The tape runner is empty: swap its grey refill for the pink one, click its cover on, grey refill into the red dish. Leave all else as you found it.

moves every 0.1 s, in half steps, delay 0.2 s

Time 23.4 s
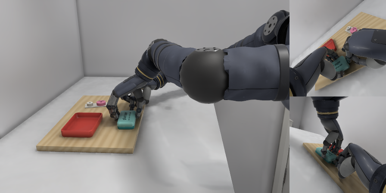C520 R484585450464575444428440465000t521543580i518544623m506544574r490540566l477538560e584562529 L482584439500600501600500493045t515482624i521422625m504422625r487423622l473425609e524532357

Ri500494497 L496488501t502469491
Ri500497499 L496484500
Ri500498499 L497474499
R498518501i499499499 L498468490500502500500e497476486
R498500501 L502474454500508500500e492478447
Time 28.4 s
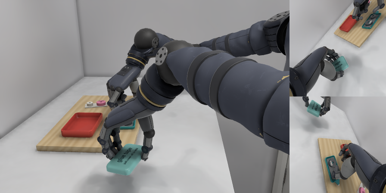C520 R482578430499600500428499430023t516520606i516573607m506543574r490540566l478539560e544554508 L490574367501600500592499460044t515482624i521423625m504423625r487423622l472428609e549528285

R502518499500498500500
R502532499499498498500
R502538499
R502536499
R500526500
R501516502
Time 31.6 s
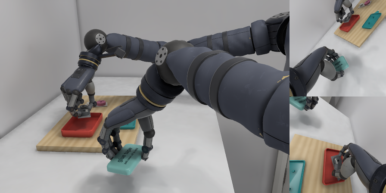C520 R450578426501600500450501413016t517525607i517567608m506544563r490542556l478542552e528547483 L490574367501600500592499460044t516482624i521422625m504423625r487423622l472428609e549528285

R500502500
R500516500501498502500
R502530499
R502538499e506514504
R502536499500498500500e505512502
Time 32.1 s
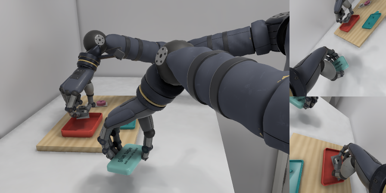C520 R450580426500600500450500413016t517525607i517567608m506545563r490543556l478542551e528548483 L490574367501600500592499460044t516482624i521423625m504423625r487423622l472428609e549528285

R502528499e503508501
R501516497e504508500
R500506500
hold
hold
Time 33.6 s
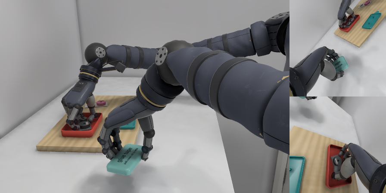C520 R450588426500600500451500413025t516519607i517574608m506544568r490541559l478539553e529551483 L490574367501600500592499460044t515482624i521423625m504423625r487423622l472428609e549528285

R500470500l500501503
R501460502
R503462525500502500500r500500502l500500502
R506476560500504500500l500500501
R510492586498506501500r500499501
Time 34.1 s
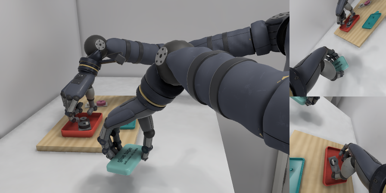C520 R450581427500600500451500413024t517520606i516574607m506544574r490541564l478540558e528549484 L490574367501600500592499460044t515482624i521423625m504423625r487423622l472428609e549528285

R511500596498506501500r500499501l501500501
R510498597500508500500
R509500595502508499500e528494551
R509498595499506498500e530490549
R510498597500506500500
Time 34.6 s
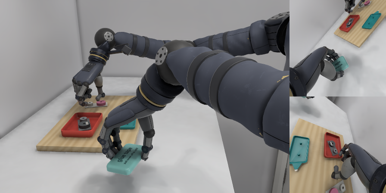C520 R453579451499600500446500416024t516520606i516574607m506544574r490540566l479540559e535549498 L490574368501600500592499460044t515482624i521423625m504423625r487423622l472428609e549528285

R510500586500506500500
R507500564499504498500
R502500540
R500500517502502499500
hold
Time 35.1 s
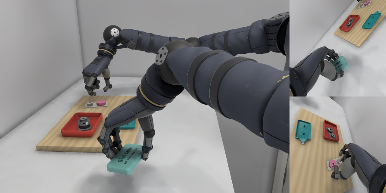C520 R455579473500600499442499419024t516520606i516574607m506544574r490540566l479540559e542548508 L490574368501600500592499460044t515482624i521423625m504423625r487423622l472428609e549528285

hold
R501516497
R502532495
R500540496
R501538497
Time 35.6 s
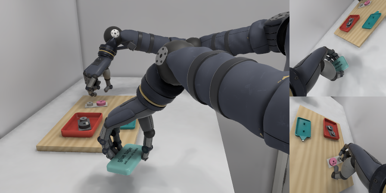C520 R455582474500600500441500419024t516520606i516574607m506544574r490540566l479540559e543548509 L490574367501600500592499460044t515482624i521423625m504423625r487423622l472428609e549528285

R499528498
R500518500
hold
hold
hold
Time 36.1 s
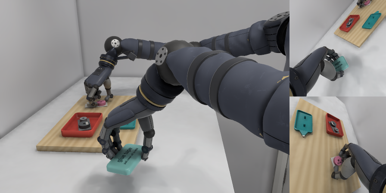C520 R455589473500600500441500419024t516520606i516574607m506544574r490540566l479540559e543552508 L490574367501600500592499460044t515482624i521423625m504423625r487423622l472428609e549528285

hold
Rt500503500i500496500
Rt501511500i501488500
hold
Rt501508500i501495500
Rt500499499i501498498r500500499
Rt500503497i501494496m500500497r500500497l500500498
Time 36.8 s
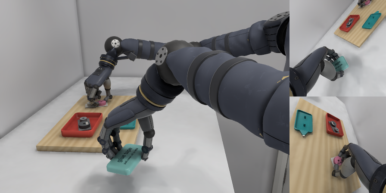C520 R455589473500600500441500419016t517525607i517568609m506544574r490540566l479540559e544552508 L490574367501600500592499460044t515482624i521423625m504423625r487423622l472428609e549528285

R500500500t500506496i501491495
R500490500m500500497r500500497l501500497
R500474500t501509497i502490496m500500497r500500497
R501458497m500500497r500500497l501500498
R504452494500504500500t500509497m500500497r500500497l500500498
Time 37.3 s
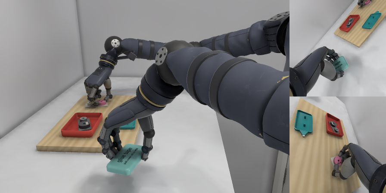C520 R455588473500600500441500419016t517525606i517567607m506544571r490540563l479540557e543552508 L490574368501600500592499460044t515482624i521423625m504423625r487423622l472428609e549528285

R509462486500518500500m500500497r500500497l500500498
R517480476500530500500
R521494471500534500500m500500497r500501498l500501498e525500525
R520500469500536500500
R519502467500536500500
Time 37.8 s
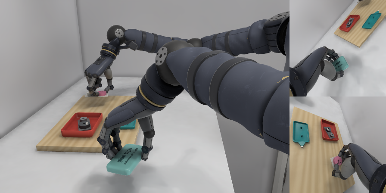C520 R457579470500600500431500427016t517525607i518567607m506544566r491540559l479540554e545549511 L490574367501600500592499460044t515482624i521423625m504423625r487423622l472428609e549528285

R519502467498536501500m500501498r499501498l500501499
R520500469498536501500
R520502469500534500500
R520502469500534500500r500502499l500500499
R520502469499536498500 Lt502469492
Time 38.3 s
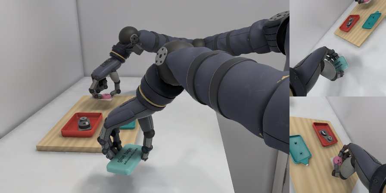C520 R463579462499600500411499455016t517525607i518567607m506545563r490541557l478541552e549550515 L490574367501600500592499460044t515482624i521423625m504423625r487423622l472428609e549528285

R520500469499536498500
R520500469500536500500
R520502469500536500500
R520502469500536500500
R520500469500536500500
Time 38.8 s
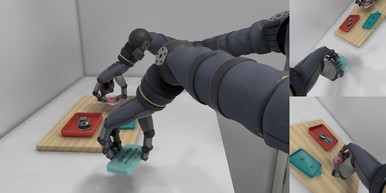C520 R468579453500600500401500487016t517525607i518567607m506545563r490543556l478541551e547552512 L490574367501600500592499460044t515482624i521423625m504423625r487423622l472428609e549528285

R520500469500536500500e475504469
R518500469500536500500e474504465
R518500469502536499500e472506460
R519502467502534499500e473506457
R519500467500534500500
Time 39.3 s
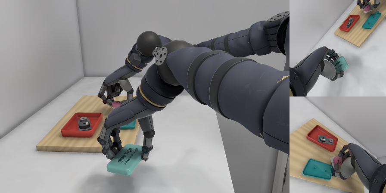C520 R474580445499600500402499522016t517525607i518567607m506545563r490543556l478541551e542555504 L490574367501600500592499460044t515482624i521423625m504423625r487423622l472428609e549528285

R520500469500536500500
R520502469499536498500e474498454
R519502467499534498500e470474462
R520502469502534499500e466440472
R516500475500528500500e470428484
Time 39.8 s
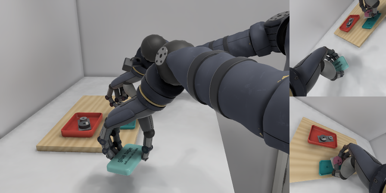C520 R479580436499600499415500553016t517525607i518567607m506545563r490543556l478541551e534556492 L490574367501600500592499460044t515482624i521423625m504423625r487424622l472428609e549528285

R509498486499520498500e480446486
R506500493499510498500e490472491
R502500499500504500500
hold
hold
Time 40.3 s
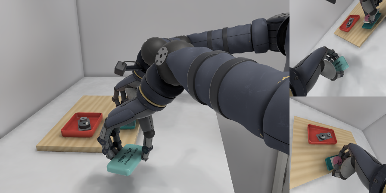C520 R483580430499600500429500571016t517525607i518567607m506545563r490543556l478541551e528543487 L490574367501600500592499460044t515482624i521423625m504423625r487424622l472428609e549528285

R498512501496500495500
R496522501492500490500e503500507
R499522503e503496507
R501518502497500497500e500490506
R500518500e500490504
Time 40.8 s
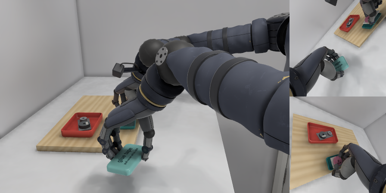C520 R482583430503600497430504571016t517525607i518567607m506545563r490543556l478541551e528543488 L490574367501600500592499460044t515482624i521423625m504423625r487424622l472428609e549528285

R500514500e501496502
R500510500e500494500
R500508500e498490501
R500504500e498492501
hold
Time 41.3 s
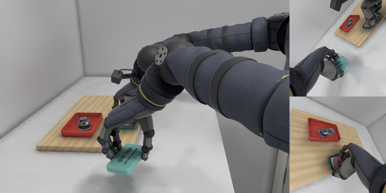C520 R482587430505600496430506571016t517525607i518567607m506545563r490543556l478541551e529541489 L490574367501600500592499460044t515482624i521423625m504423625r487424622l472428609e549528285

hold
hold
R500498500t500505498i500495499
Rt501500500i500499500e498486501
R500498500t500498500i500501500
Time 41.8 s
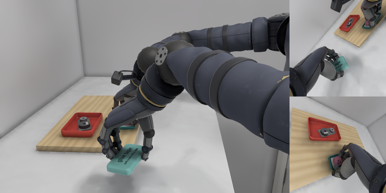C520 R482588430504600496430506571016t517525607i518567607m506545563r490543556l478541551e528540489 L490574367501600500592499460044t515482624i521423625m504423625r487424622l472428609e549528285

Rt499496500i500503499
Rt499496500i500504500
R500498500i500504500m500500502r500499501l500499501
R500492500m500499506r500499502l501498503
R500484500r500498506l501498505e497480499 L500500504
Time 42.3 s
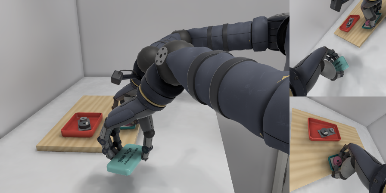C520 R482588430504600496430506571022t517521607i517571607m506545563r490543556l478541551e528538489 L490574367501600500592499460044t515482624i521423625m504423625r487424622l472428609e549528285

R501470502i499500500m500500506r500499504e496458501 L497500527500496500500
R498456507t500501500m500500506r500497504e498444507 L495500553500492500500
R487454537r500498503l500500502e510438526 L492500580498488501500e444494565
R475456570r500499503e522450547 L489498599499484503500e434492584
R471458591m500500501r500500502l500500502e531470557 L488498608501482502500e434496596
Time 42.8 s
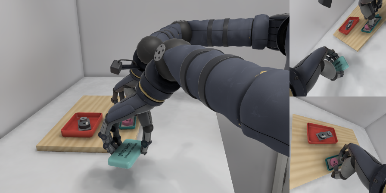C520 R482580431504600496430506571022t517521607i517572608m506544572r490540562l479539556e528530490 L489575375501600500593499464044t515482624i521423625m504423625r487424622l472428609e544528290

R468464596r500500502e536482559 L490500607500484500500e443498601
R466464595r500501502l500500502e535484553 L489500605500484500500e453498606
R468464594e536486548 L488498603501484502500e458498608
R468464594e533486541 L489498605501484502500e468498611
R468464594 L491500604501484502500e479496613
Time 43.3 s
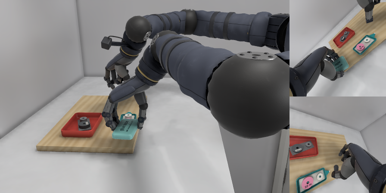C520 R473569456505600496430506571022t517521607i517572608m506544574r490540565l478539559e536521504 L485574405501600500598499479044t515482624i521423625m504423625r487424622l472428609e528527316

R468464594l501500500 L489500605501484502500
R468466589 L489498601501484502500
R475472574 L493500582501486502500
R482480552 L494500558501492502500
R490488525 L497500527500496500500
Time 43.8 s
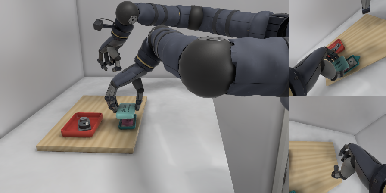C520 R464560482505600495430507571022t517522607i517572608m506544574r490540566l479539559e544518514 L482574433500600500600500494044t515482624i521423625m504423625r487424622l472428609e523526348

L498498507
L499498498503500501500
hold
hold
hold
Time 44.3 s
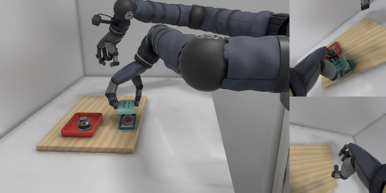C520 R462558487504600496430506571022t517522607i517572608m506544574r490540566l479539559e546518515 L482574438500600501600500497044t515482624i521423625m504423625r487424622l472428609e524527358

hold
L502500499
L504498500
hold
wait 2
L500514500
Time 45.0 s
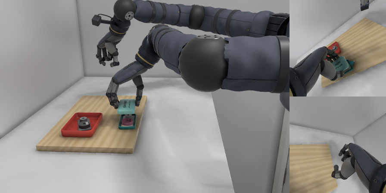C520 R462558487504600496430506571022t517522607i517572608m506544574r490540566l479539559e546518515 L482574439499600501600501497044t515482624i521423625m504423625r487424622l472428609e524527357

L500530500499502498500
L500536500e500510500
Re500498500 L500534500
L500526500
L502520499
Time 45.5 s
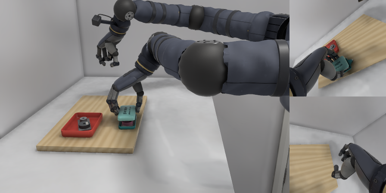C520 R462558487504600496430506571022t517522607i517572608m506544574r490540566l479539559e546518515 L482580439500600501600500496044t515482624i521423625m504423625r487424622l472428609e524529357

L502520499
L500518500
L500522500
L500526500
L500526500
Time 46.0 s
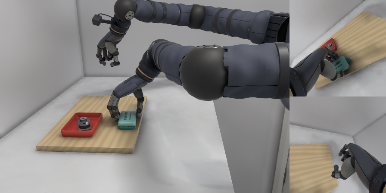C520 R463558487504600496430506571022t517522607i517572608m506544574r490540566l479539559e546518515 L482584439500600501600500496044t515482624i521423625m504423625r487424621l472428609e524531358

Lt503467490
L500518500
L500508500
L500498500
L500488500
L502482499
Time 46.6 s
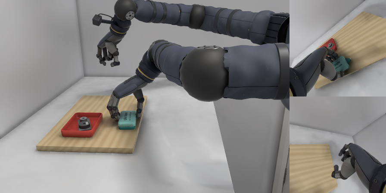C520 R463558487504600496430506571022t517522607i517572608m506544574r490540566l479539559e546518515 L482584439500600501600501496044t515482624i521424625m504424624r487424621l472428609e524531358

L502480499
L500486500
hold
hold
hold
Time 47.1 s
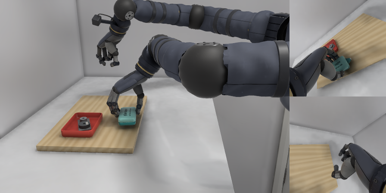C520 R463558487504600496430506571022t517522607i517572608m506544574r490540566l479539559e546518515 L482581439500600501600500496044t516482624i521423625m504423625r487424621l472428609e524530358

L501508497
L501514497
L500516500
L500512500
hold
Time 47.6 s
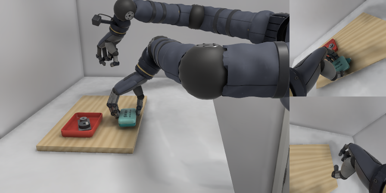C520 R462558487504600496430506571022t517522607i517572608m506544574r490540566l479539559e546518515 L482583438500600501600500496044t516482624i521423625m504423625r487424621l472428609e524531357

hold
Lt501468491m500511498
hold
L500502500t500475494i500514497m500508498r500503500
Lt500491499i500505500m500503500r500501500
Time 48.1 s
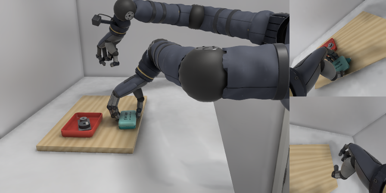C520 R462558487504600496430506571022t517522607i517572608m506544574r490540566l479539559e546518515 L482584438500600501600500496044t516482624i521423625m504423625r487424621l472428609e524532357

Lt500501500i500499500m500499500r500499500l500499500
Lt500502500i500498500m500498500r500498500l500497500
Lt500502500i500497500m500496500r500496500l500496500
Lt500503500i500496500m500496500r500495500l500495500
Lt500512499i500489500m500489500r500489500l501487500
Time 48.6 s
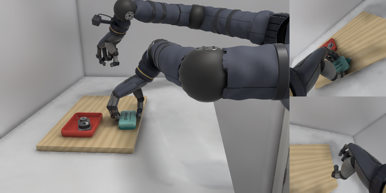C520 R462558487504600496430506571022t517522607i517572608m506544574r490540566l479539559e546518515 L482584438500600501600500496048t515485625i521421625m504422625r487423622l472427609e524532357

Lt500509500i500493500m500493500r500492500
hold
Lt500501500
L500496500t500499500l499498500
L500488500
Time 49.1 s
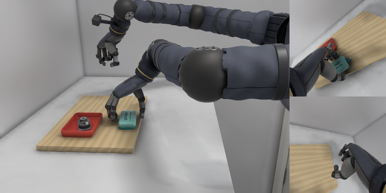C520 R462558487504600496430506571022t517522607i517572608m506544574r490540566l479539559e546518515 L482584438500600501600500496068t515495624i521412625m504413625r487412622l473412609e524532357

L502476499
L502462493
L501450485
L502442467
L506438448e496462446
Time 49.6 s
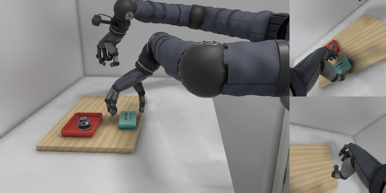C520 R462558487504600496430506571022t517522607i517572608m506544574r490540566l479539559e546518515 L482578438500600501600500496067t515494624i521412625m504413625r487412622l472410609e524529357

L507436440
L507440441
L506452455
L505466468
L502480484
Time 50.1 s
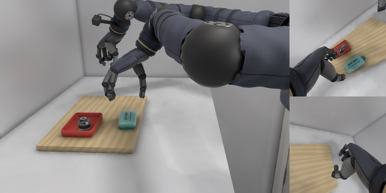C520 R462558487504600496430506571022t517522607i517572608m506544574r490540566l479539559e546518515 L484561424500600501600500496067t515494624i521412625m504413625r487412622l472410609e524521344

L500494494
hold
hold
hold
hold
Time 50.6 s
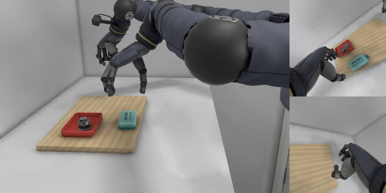C520 R462558487504600496430506571022t517522607i517572608m506544574r490540566l479539559e546518515 L484558421500600501600500496067t515494624i521412625m504413625r487412622l472410609e524518339

hold
hold
hold
hold
hold
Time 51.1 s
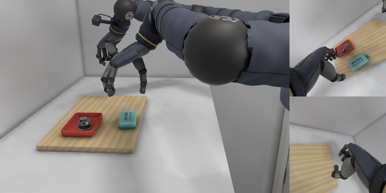C520 R462558487504600496430506571022t517522607i517572608m506544574r490540566l479539559e546518515 L484558421500600501600500496067t515494624i521412625m504413625r487412622l472410609e524518340

done
